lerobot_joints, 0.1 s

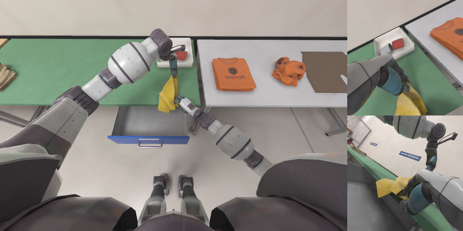R joints 11 35 -39 106 10 -5 18, 559 -30 804, 52 43 -73, 57 47 68, 15, tips 24 44 151, 30 79 154, 6 81 153. L joints 61 26 -58 94 44 -82 55, 706 -6 949, -26 -17 -95, -96 6 26, 0, tips 22 -47 154, 30 -62 155, 6 -61 153. Torso joints 555. Base. Head 0 63. Camera 110 0 1514, 46 0 -89, 0 -100 0
{"right_j1.pos": 11.3, "right_j2.pos": 35.3, "right_j3.pos": -38.7, "right_j4.pos": 106.5, "right_j5.pos": 10.0, "right_j6.pos": -4.8, "right_j7.pos": 18.0, "right_grip.pos": 13, "right_thumb_x.pos": 23.6, "right_thumb_y.pos": 44.0, "right_thumb_z.pos": 150.9, "right_index_x.pos": 29.6, "right_index_y.pos": 78.9, "right_index_z.pos": 153.7, "right_middle_x.pos": 5.7, "right_middle_y.pos": 80.8, "right_middle_z.pos": 153.3, "left_j1.pos": 61.4, "left_j2.pos": 25.8, "left_j3.pos": -57.6, "left_j4.pos": 94.1, "left_j5.pos": 43.9, "left_j6.pos": -82.2, "left_j7.pos": 54.9, "left_grip.pos": 0, "left_thumb_x.pos": 21.6, "left_thumb_y.pos": -46.8, "left_thumb_z.pos": 154.0, "left_index_x.pos": 30.0, "left_index_y.pos": -62.3, "left_index_z.pos": 154.8, "left_middle_x.pos": 5.8, "left_middle_y.pos": -61.1, "left_middle_z.pos": 153.2, "t1.pos": 554.5, "forward.pos": 0.0, "left.pos": 0.0, "turn_left.pos": 0.0, "pan.pos": 0.0, "tilt.pos": 62.9}

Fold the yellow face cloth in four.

{"right_j1.pos": 11.2, "right_j2.pos": 35.5, "right_j3.pos": -38.7, "right_j4.pos": 106.7, "right_j5.pos": 10.1, "right_j6.pos": -5.0, "right_j7.pos": 18.0, "right_grip.pos": 22, "right_thumb_x.pos": 21.2, "right_thumb_y.pos": 33.7, "right_thumb_z.pos": 153.1, "right_index_x.pos": 30.0, "right_index_y.pos": 82.9, "right_index_z.pos": 154.7, "right_middle_x.pos": 5.8, "right_middle_y.pos": 78.8, "right_middle_z.pos": 154.4, "left_j1.pos": 61.4, "left_j2.pos": 25.8, "left_j3.pos": -57.6, "left_j4.pos": 94.1, "left_j5.pos": 43.9, "left_j6.pos": -82.2, "left_j7.pos": 54.9, "left_grip.pos": 0, "left_thumb_x.pos": 25.9, "left_thumb_y.pos": -83.5, "left_thumb_z.pos": 138.0, "left_index_x.pos": 28.1, "left_index_y.pos": -37.7, "left_index_z.pos": 143.3, "left_middle_x.pos": 7.1, "left_middle_y.pos": -51.6, "left_middle_z.pos": 149.0, "t1.pos": 554.4, "forward.pos": 0.1, "left.pos": 0.0, "turn_left.pos": 0.0, "pan.pos": 0.0, "tilt.pos": 62.9}
